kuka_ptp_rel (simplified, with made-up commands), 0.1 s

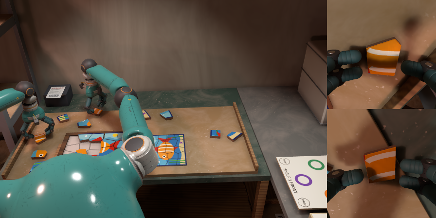R joints 124 41 -68 37 -94 97 -108, 713 -187 39, 1 1 -100, 66 -75 0, 43, tips 0 -30 130, 12 30 131, -12 29 131. L joints 130 50 -83 78 -78 89 153, 602 87 42, 0 -1 -100, -11 99 -1, 46, tips 0 32 130, 12 -31 130, -12 -31 131. Torso joints 268. Base. Camera -664 -50 900, 79 -28 -55, -36 -93 -4

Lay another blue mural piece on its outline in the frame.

L: PTP_REL {A1 -0.25, A2 -0.07, A3 -0.13, A4 -0.07, A5 -0.16, A6 -0.29, A7 0.66}
L: GRIP(46.6)
